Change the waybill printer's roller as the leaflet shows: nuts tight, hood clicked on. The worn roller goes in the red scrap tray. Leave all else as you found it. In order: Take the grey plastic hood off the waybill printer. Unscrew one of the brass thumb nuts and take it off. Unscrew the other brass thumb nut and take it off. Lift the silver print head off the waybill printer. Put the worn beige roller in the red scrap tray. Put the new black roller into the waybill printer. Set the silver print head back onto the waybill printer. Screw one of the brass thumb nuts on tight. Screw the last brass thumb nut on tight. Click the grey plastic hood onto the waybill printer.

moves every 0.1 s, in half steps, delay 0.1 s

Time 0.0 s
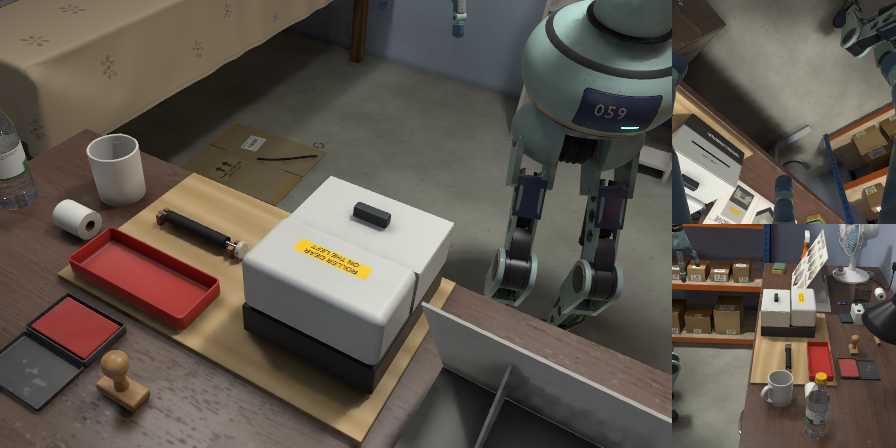C541 R543591489500600500599500487142t500418647i571541647m429541647e613480504

hold
B501499500
B502496499
B504492497
B507488496
B509484495
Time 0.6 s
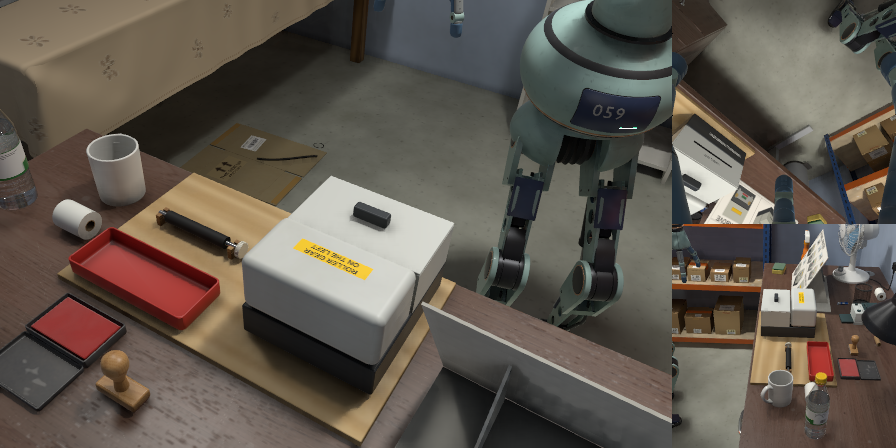C541 R541591489500600500599500487142t500418647i571541647m429541647e612480504

B511480494
B513477493
B514474492
B516471491
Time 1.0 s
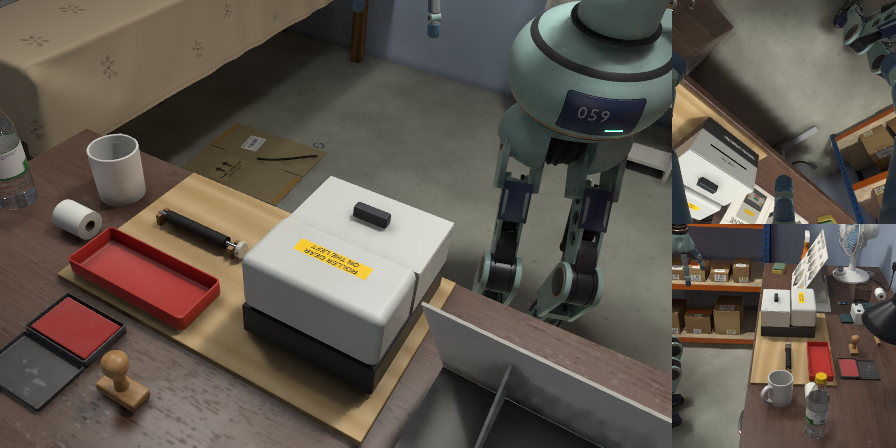C541 R530591487500600500599500485142t500418647i571541647m429541647e599480500

B517469490
B519466489
B519465489
B520463489
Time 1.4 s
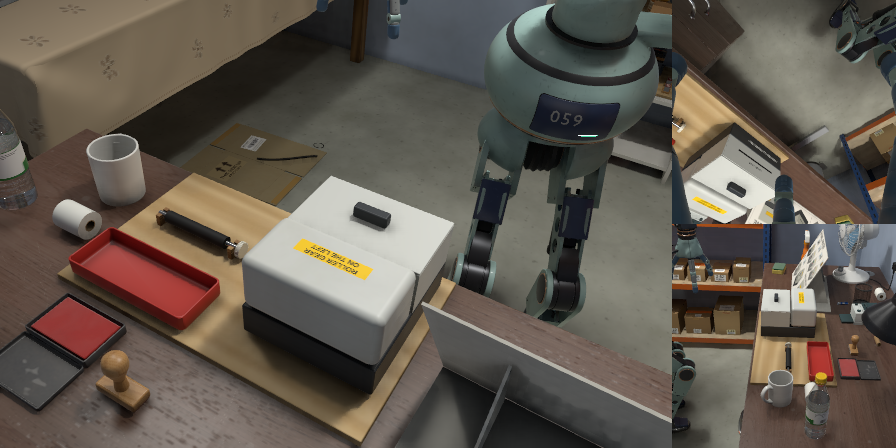C541 R517591485500600500598500482142t500418647i571541647m429541647e588480496

B521462488
B521461488
B521462488
B521462488
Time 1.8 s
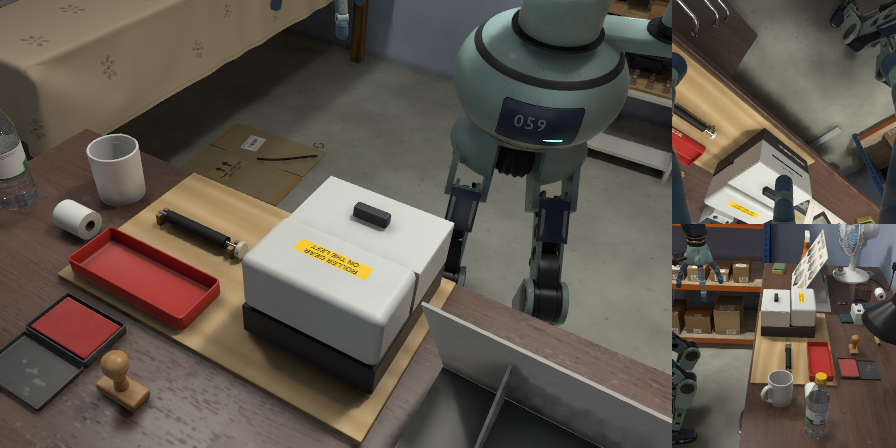C541 R498591483501600500598500479142t500418647i571541647m429541647e569480492

B521462488
B519464489
B519465489
B518467490
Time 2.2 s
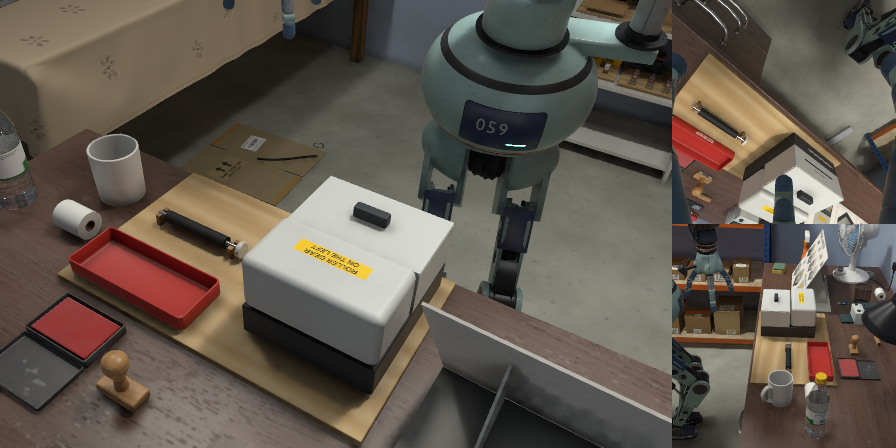C541 R479591482501600500597500475142t500418647i571541647m429541647e551480488

B517469491
B515472492
B513476492
B512479493
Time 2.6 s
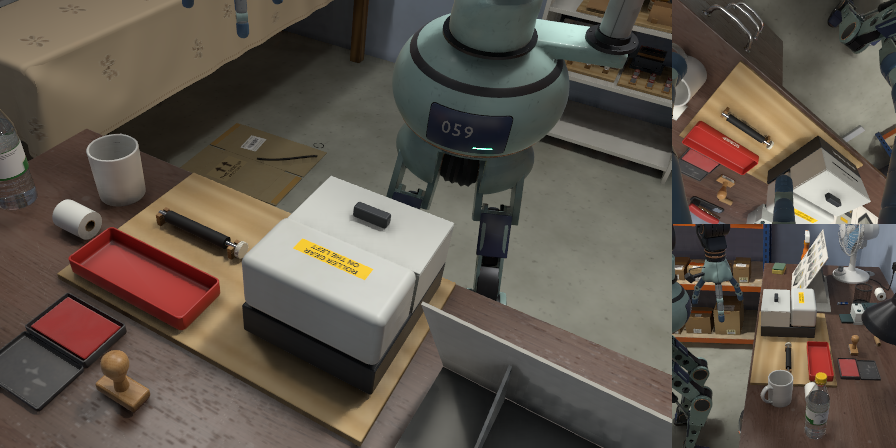C541 R464591481501600500596499473142t500418647i571541647m429541647e536480485

B510482494
B508486496
B506489497
B504494498
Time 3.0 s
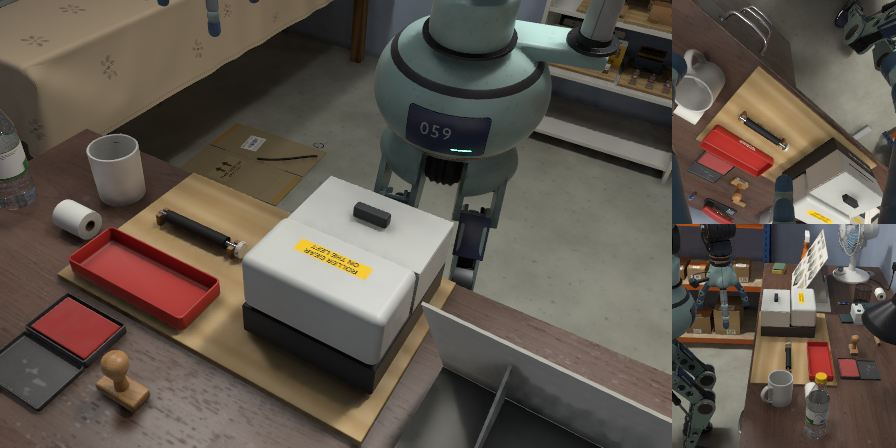C541 R454591481501600500596499471142t500418647i571541647m429541647e525480484

hold
hold
hold
hold
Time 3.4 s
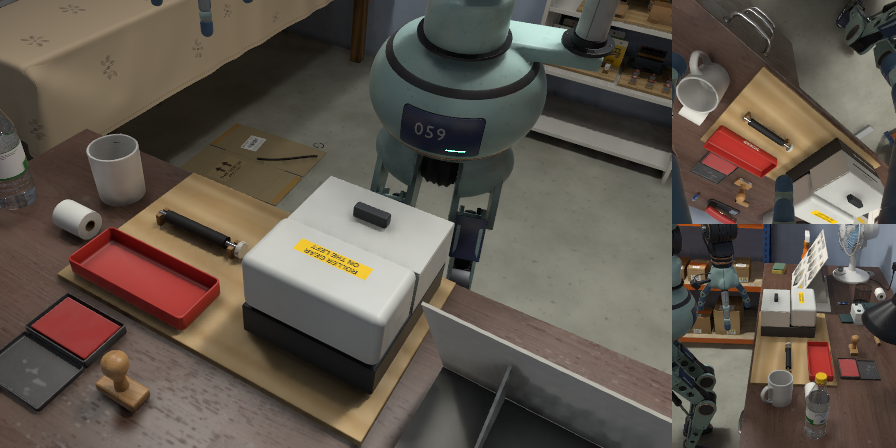C541 R453591481501600500596500471142t500418647i571541647m429541647e525480483

hold
hold
hold
R509502489500512500500t500505500i495497500m505497500
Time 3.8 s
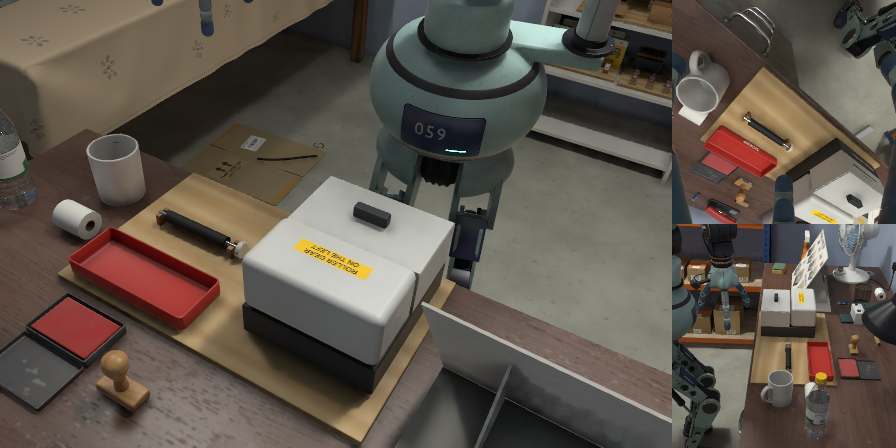C541 R453591481501600500596500471142t500418647i571541647m429541647e525480483

R515502476500526500500t500512500i490494500m510494500
R524504465500538500500t500511500i490494500m510494500
R529504458500546500500t500509499i491495499m509495499
R531504456500548500500t500506500i491495500m509495500
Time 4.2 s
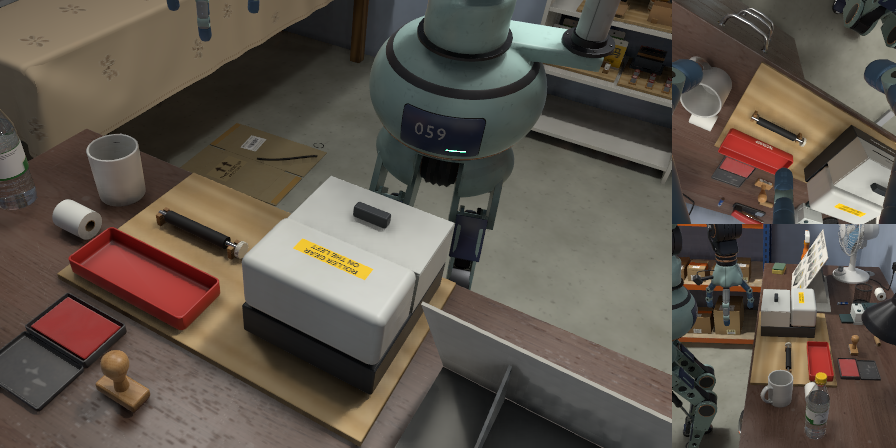C541 R457592475500600501587500450124t500430647i560535647m440535647e527479482

R529506456500548500500t500505500i490495500m510495500
R531506456498548500500t500506500i490494500m510494500
R531506456498548500500t500507500i490494500m510494500
R531504456498550498500t500508500i490494500m510494500
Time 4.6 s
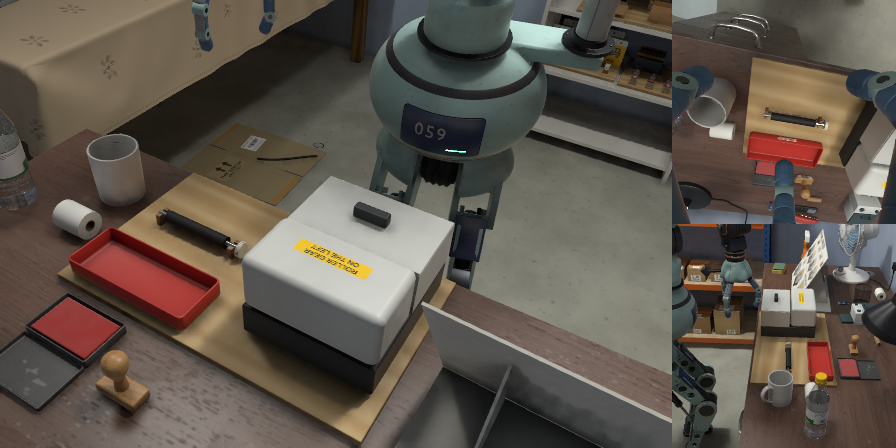C541 R464593466500600500564500423101t500438647i549528647m451528647e531478480

R529504456500550498500t500508500i490494500m510494500
R529506456500548500500t500508500i490494500m510494500
R531506456498548500500t500509500i490494500m510494500
R531506456498548500500t500509500i489494500m511494500
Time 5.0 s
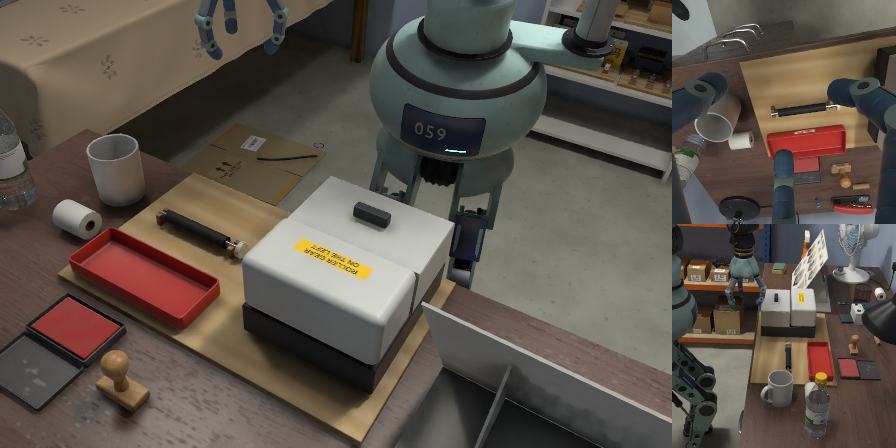C541 R470594456500600501531501405076t500448647i537521647m463521647e534478478

R529504458500548498500t500511500i491495500m509495500
R529504458500548498500t500512500i495497500m505497500
R531506456498548500500t500512500i497498500m503498500
R533506454498550500500t500502499i498499499m502499499
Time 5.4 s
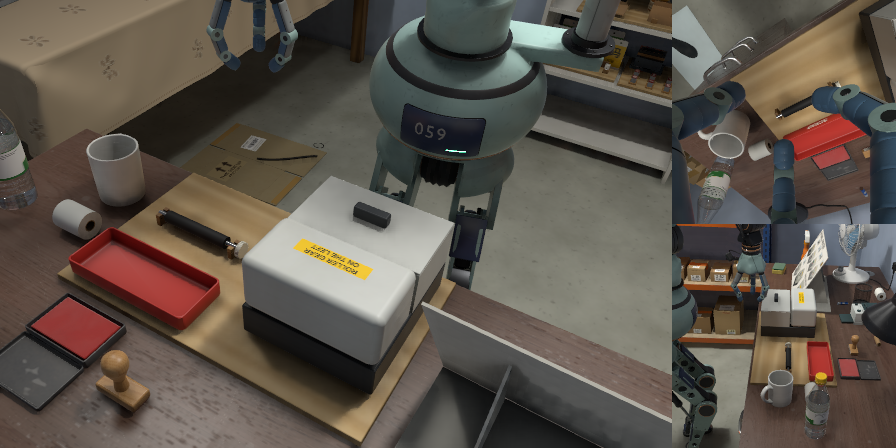C541 R477595447500600501495501400052t500461647i528516647m472516647e537477476

R531504456498550500500t500510497i485492494m515491494
R529504456498548498500t500505500i499500500m501500500
R531506456500548498500t500510498i490494497m510495497
R531506456500550500500t500500502i507504503m493504503
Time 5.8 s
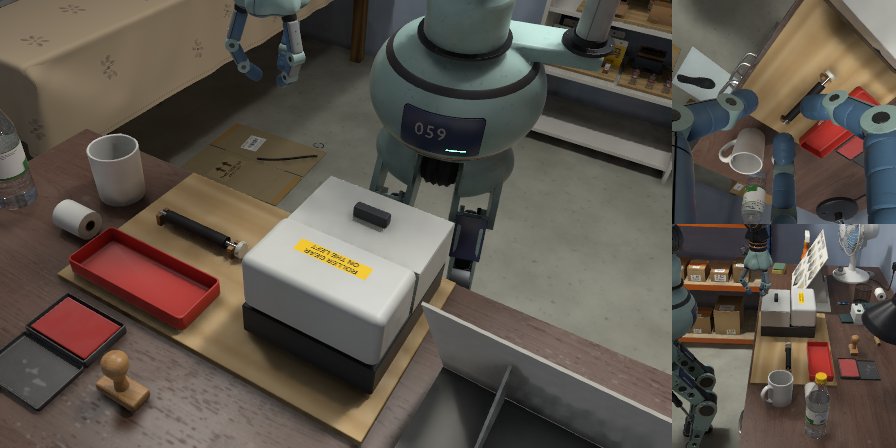C541 R484596437500600500459500409036t500470646i521512645m479512645e539477474

R531506456498548500500t500499501
R531506456498548498500i507504502m493504502
R531506456498550498500
R531504456500550500500
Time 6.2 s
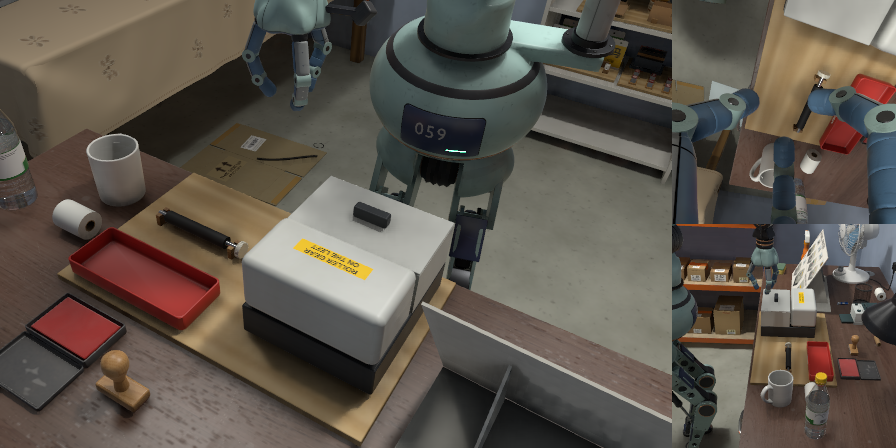C541 R492598427500600500426500433043t500470646i526515647m474515647e540478471

R529504458500548500500
R529506456498548498500
R531506456498550498500
R531506456500550500500
